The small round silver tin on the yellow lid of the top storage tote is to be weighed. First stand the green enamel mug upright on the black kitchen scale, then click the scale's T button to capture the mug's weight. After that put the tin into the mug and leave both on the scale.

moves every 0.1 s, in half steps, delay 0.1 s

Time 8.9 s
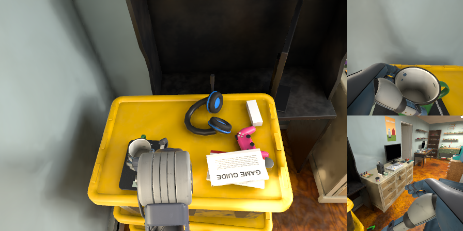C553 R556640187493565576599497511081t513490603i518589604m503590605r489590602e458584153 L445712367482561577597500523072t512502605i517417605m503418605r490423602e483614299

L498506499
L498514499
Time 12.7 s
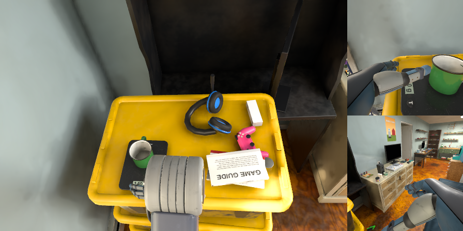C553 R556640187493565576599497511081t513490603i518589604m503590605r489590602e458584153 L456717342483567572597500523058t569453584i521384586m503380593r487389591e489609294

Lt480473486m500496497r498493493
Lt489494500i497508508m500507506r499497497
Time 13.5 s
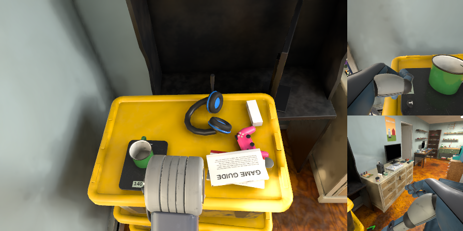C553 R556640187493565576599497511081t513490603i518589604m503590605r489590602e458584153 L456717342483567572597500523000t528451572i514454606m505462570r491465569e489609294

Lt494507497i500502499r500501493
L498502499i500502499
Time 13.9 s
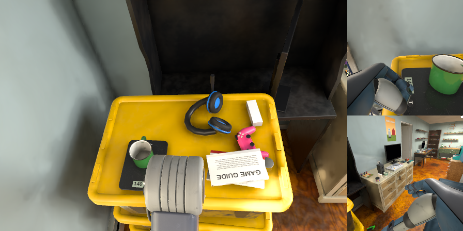C553 R556640187493565576599497511081t513490603i518589604m503590605r489590602e458584153 L456717342483567572597500523000t519463568i515461604m505463563r492467556e489609294

L496546499
L498542499
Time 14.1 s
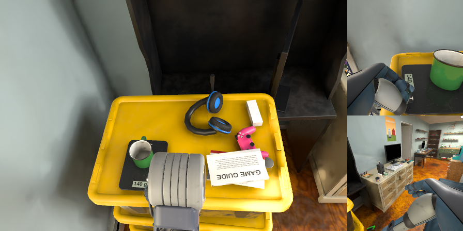C553 R556640187493565576599497511081t513490603i518589604m503590605r489590602e458584153 L456722342483567572597500523000t518463568i515461604m505463563r492466555e489613297

L498532499t499500500i500499501e495530524
L498522499
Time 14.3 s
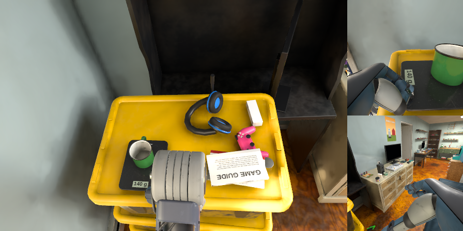C553 R556640187493565576599497511081t513490603i518589604m503590605r489590602e458584153 L456727342483567572597500523000t518463568i515462604m505463563r492466555e490617301

L498516499
L498514499
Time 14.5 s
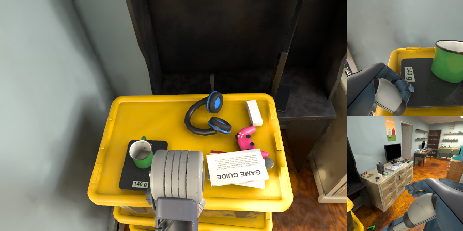C553 R556640187493565576599497511081t513490603i518589604m503590605r489590602e458584153 L456729342483567572597500523000t518463568i515461604m505463563r492466555e489619303

L500510500i499500500
Li499499500
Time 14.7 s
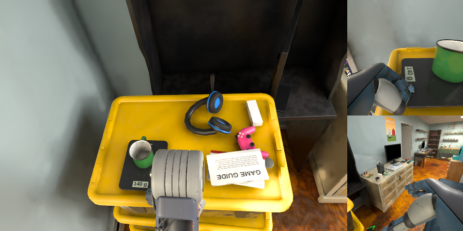C553 R556640186493565576599497511081t513490603i518589604m503590605r489590602e458584153 L455729342482566573597500524000t518463568i515463604m505463563r492466555e489620303

L502510501
L502508499i499497501
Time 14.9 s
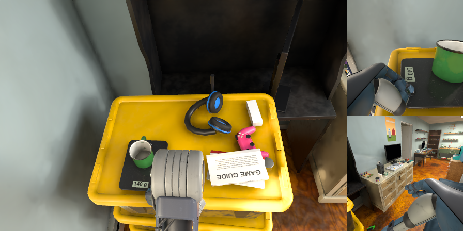C553 R556641186493565576599497511081t513490603i518589604m503590605r489590602e458584153 L455729342482566573597500524000t518463568i515463603m505463563r492466555e489620303

L502494499
L503478497
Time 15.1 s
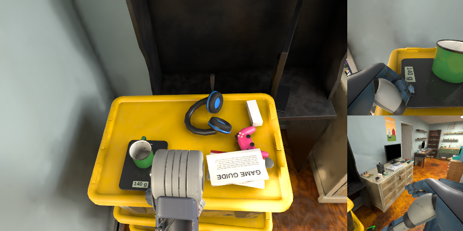C553 R556641187493565576599497511081t513490603i518589604m503590605r489590602e458584153 L455729342482567573597500524000t518463568i515462604m505463563r492466555e489620303

L502464494
L500462494i500499501
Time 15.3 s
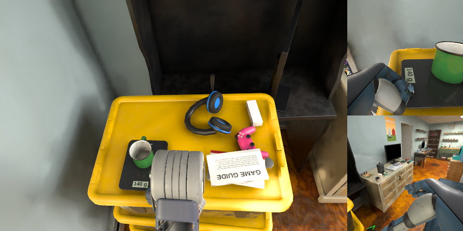C553 R556641187493565576599497511081t513490603i518589604m503590605r489590602e458585153 L456726342483567572597500523000t518463568i514460604m505463563r492466555e489618302

L497476495
hold
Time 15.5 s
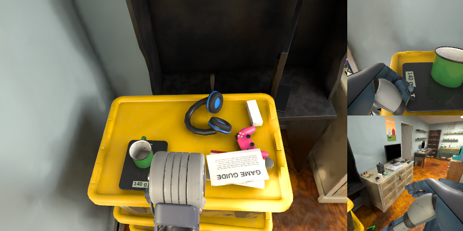C553 R556640187493565576599497511081t513490603i518589604m503590605r489590602e458585153 L456722341483567572597500523000t518463568i514459605m505463563r492466555e489614299

L498498499
hold
hold
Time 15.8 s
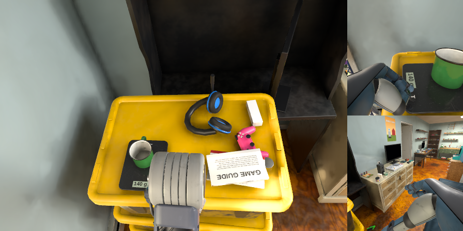C553 R556640187493565576599497511081t513490603i518589604m503590605r489590602e458585153 L456722341483567572597500523000t518463568i515461604m505463563r492466555e489614298

hold
Lt500499501i499496501
Lt500501513i498484504
Lt498514531i498472504
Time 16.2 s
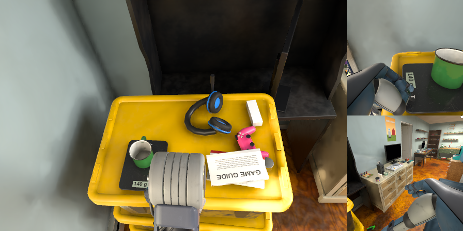C553 R556640187493565576599497511081t513490603i518589604m503590605r489590602e458584153 L456722341483567572597500523000t517463568i515460605m505463563r492466555e489613298

Lt495538535i498457500
Lt496544524i500466498
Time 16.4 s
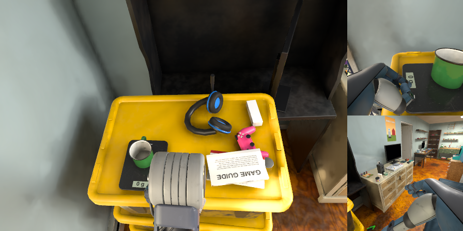C553 R556640187493565576599497511081t513490603i518589604m503590605r489590602e458584153 L456722341483567572597500523002t517468588i513443608m505463563r492466555e489613298

Li500478496
Lt499518498i500489497
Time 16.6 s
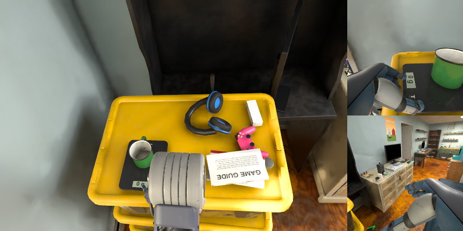C553 R556640187493565576599497511081t513490603i518589604m503590605r489590602e458584153 L456722341483567572597500523045t513499606i513419606m505463563r492466555e489613298

Li500494498
Lt500504499
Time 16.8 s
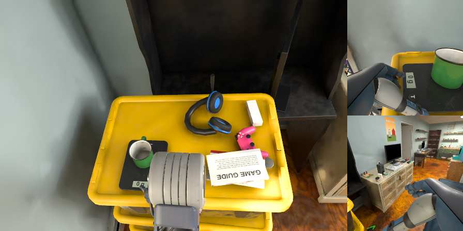C553 R556640187493565576599497511081t513490603i518589604m503590605r489590602e458584153 L456722341483567572597500523056t513508604i513414605m505463563r492466555e489613298

hold
Lt500501500
L502496501499502502500
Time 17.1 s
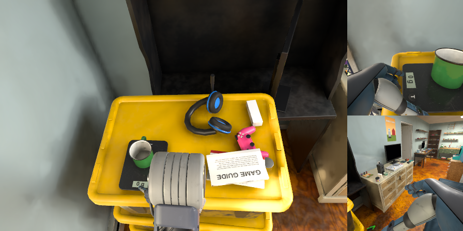C553 R556640187493565576599497511081t513490603i518589604m503590605r489590602e458584153 L456722341483567572597500523061t513511603i513411604m505463563r492466555e489613298

L514490502496508505500
L529480502493516510500t500497501i500503501m500500499
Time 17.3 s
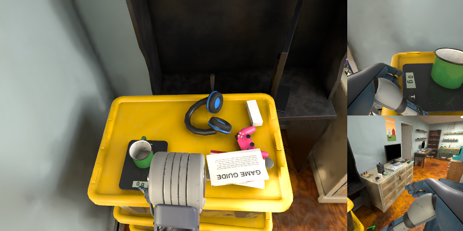C553 R556640187493565576599497511081t513490603i518589604m503590605r489590602e458584153 L457722341483567572598501522061t513511603i513411604m505463563r492466555e490613298

L547466503491526518500t500493502i500507502m500500498r500500499
L565456505487534523500t500498501i500501501m500500499r499500500e530472467
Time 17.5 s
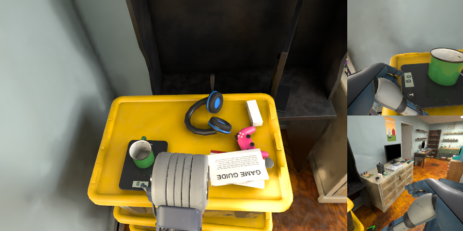C553 R556640187493565576599497511081t513490603i518589604m503590605r489590602e458584153 L461719342485569571599506515059t513510604i513412604m505463562r492466555e493611295

L579448507481540528500r500500501
L585442508480544532500t500501500i500499500m500500501r500500501
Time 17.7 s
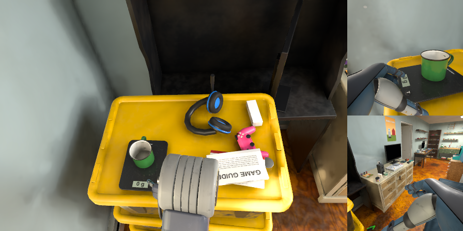C553 R556640187493565576599497511081t513490603i518589604m503590605r489590602e458584153 L467716342487571569599513505054t513506605i513416605m505463561r492466555e495609293

L590442508480548534500
L588446507479550536500t500498501i500502501
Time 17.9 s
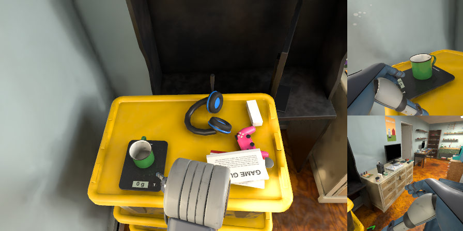C553 R556640187493565576599497511081t513490603i518589604m503590605r489590602e458584153 L476710343490575566596524487056t513508604i513414605m505463562r492466556e499605288

L585450508479550536500t500492502i500507502m500500499r500500499
L581454509480548534500t500497500i500502500m501500500e503470453
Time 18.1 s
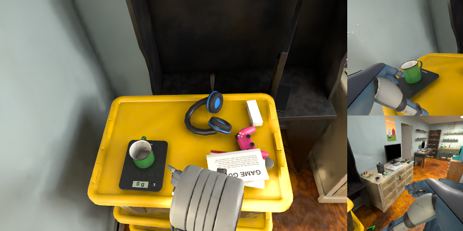C553 R556641187493565576599497511081t513490603i518589604m503590605r489590602e458584153 L486704344492579561588535467055t513507604i513415605m505463562r492466556e502601282

L579456509480548534500t500492502i500508502m500500499e498472458
L575460507477550535500t500501499i500499499m500500501
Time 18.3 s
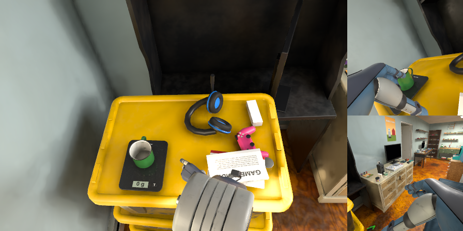C553 R556641187493565576599497511081t513490603i518589604m503590605r489590602e458585153 L497698345492583555572543445048t513502605i513420606m505463562r492466555e503597274

L573466507477550535500t500497500i500502500m499500500
L571470508480548534500t500504499i500494498m500500501r500500501
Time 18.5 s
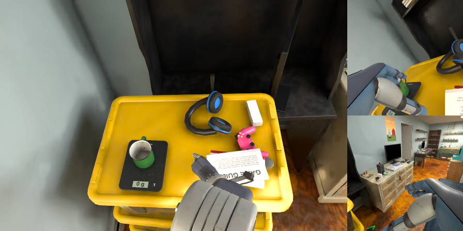C553 R556640187493565576599497511081t513490603i518589604m503590605r489590602e458584153 L504695346491586551559546433045t513501606i513423607m505463562r492466555e503595272

L571470506481544530500t500500499i500497498
L579472507481540528500i500495498
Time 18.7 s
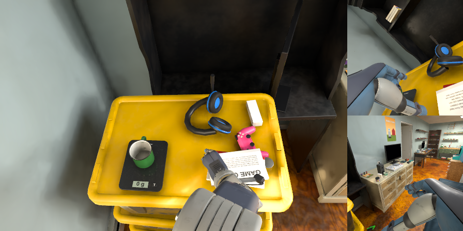C553 R556641187493565576599497511081t513490603i518589604m503590605r489590602e458584153 L511692347488588545540546421044t513501605i513424607m505463562r492466555e503593269

L591478508484536525500i500497498
L602490509487534523500t500498499i500497498
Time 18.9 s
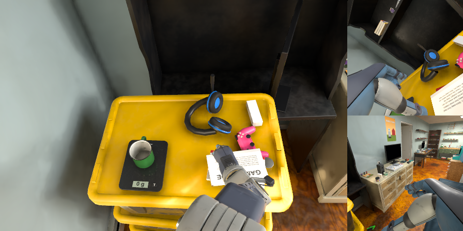C553 R556640187493565576599497511081t513490603i518589604m503590605r489590602e458584153 L520689347485590541522543413046t513501605i513423607m505463563r492466556e504592266

L604510510484538525500i500497498e530518519
L602532509481542528500t500498501i500494499e535528531
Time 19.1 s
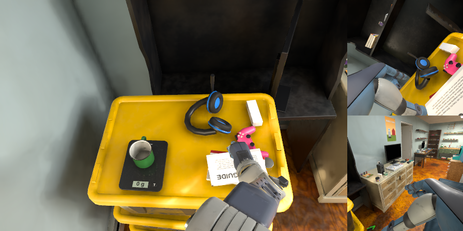C553 R556640187493565576599497511081t513490603i518589604m503590605r489590602e458584153 L531688348482591539507540409045t513501604i513423607m505463563r492466556e507593266

L591550508480544532500t500491501i500502500m500500498r500500498e541536537
L588564507480546532500t500497500i500500498m500500499r500500499
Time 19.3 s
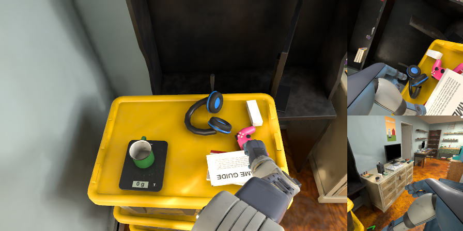C553 R556641187493565576599497511081t513490603i518589604m503590605r489590602e458584153 L542691350478591535489533406044t513499604i513422607m505463563r492466556e510596269

L583570508480546532500t500496500i500498500
L575568507481544530500t500502499i500492498m500500501r500500501
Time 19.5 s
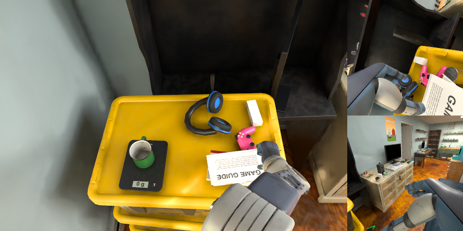C553 R556640187493565576599497511081t513490603i518589604m503590605r489590602e458584153 L552698350473591532470524408038t513495605i513424607m505463561r492466555e515601273

L562558508484538527500i500499499
L548544508488530519500i500506500
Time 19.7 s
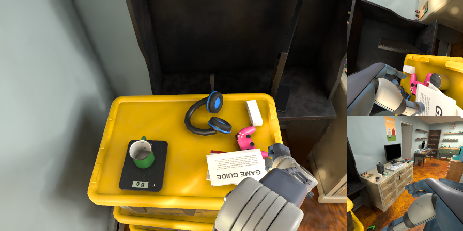C553 R556641187493565576599497511081t513490603i518589604m503590605r489590602e458584153 L560706351468590530453512413041t513495605i513419606m505463562r492466555e521606277

L532530503492522512500t500494500i500502500m500500499r500500499
L516516501496512507500t500499500i500493498m500500501r500501500
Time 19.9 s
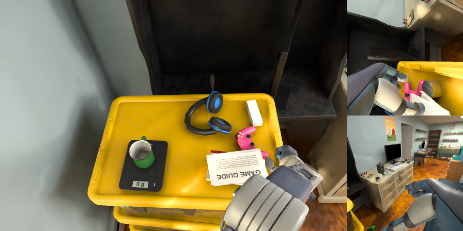C553 R556641187493565576599497511081t513490603i518589604m503590605r489590602e458584153 L566711352464588530442504418040t513496604i513424607m505463562r492466556e524611280

L504506501i499499498m500500501r500501500
L500500500500502500500t500493500i500499500m500500499r500500499
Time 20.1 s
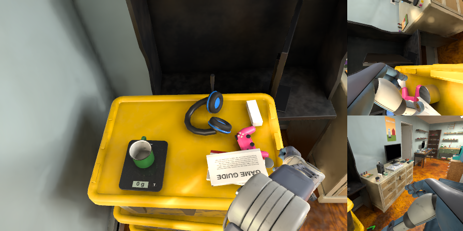C553 R556641187493565576599497511081t513490603i518589604m503590605r489590602e458584153 L568713352462588530438500421036t513493604i513425608m505463562r492466555e525613282

Lt500483499i500512501m500500497r500500498
Lt499502500i500497498m500500499r500499500
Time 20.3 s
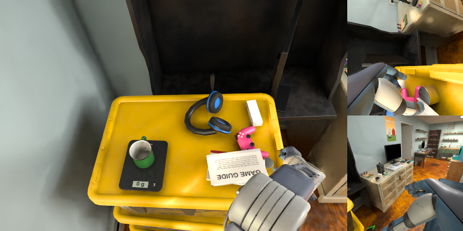C553 R556641187493565576599497511081t513490603i518589604m503590605r489590602e458584153 L568714353462588530438500422037t513493604i512425607m505463563r492467555e526613282

Li500500498m500500501
Li500491498
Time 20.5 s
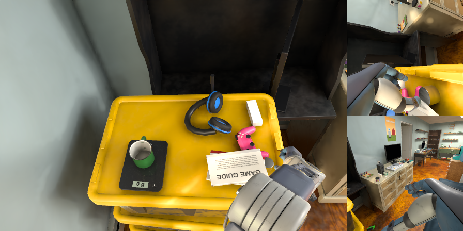C553 R556641187493565576599497511081t513490603i518589604m503590605r489590602e458584153 L568714353463588530438500422025t513484604i513430608m505463561r492467554e526613282

L494496500i500499499r500500501
hold
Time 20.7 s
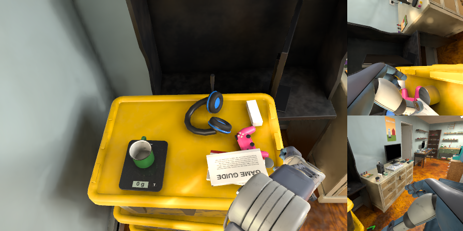C553 R556641187493565576599497511081t513490603i518589604m503590605r489590602e458584153 L568714353463588530438500422037t512493604i513425606m505463562r492466555e526613282

hold
Li500501500
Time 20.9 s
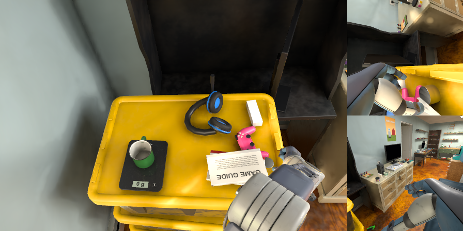C553 R556641187493565576599497511081t513490603i518589604m503590605r489590602e458584153 L568713353463588530438500422038t512495604i513425605m505463562r492466555e525613282

L498498499
Li500501500
L498506499504500507500
L498518501512500516500t501499500i500501500
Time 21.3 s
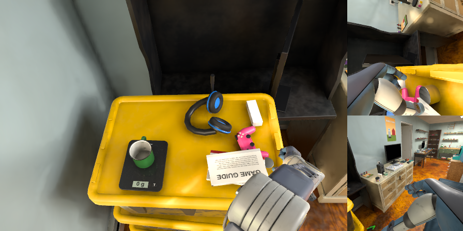C553 R556641187493565576599497511081t513490603i518589604m503590605r489590602e458584153 L568713353463588530438500422038t512496604i513426605m505463562r492466556e525613282

L498528501519500522500t501495500i500504500r500500499
L496534501522500525500t500498500i500502500r500500499
